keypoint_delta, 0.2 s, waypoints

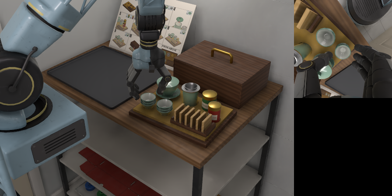R -19 736 1153, -4 100 0, -100 -4 -6, 64, tips 0 -44 176, 30 42 178, 0 43 178, -30 42 178. Base. Camera 838, -2 56 83, 100 3 0

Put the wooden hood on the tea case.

R503486498491500490510501512t500505500i500495500m500495500r500495500 B501500500
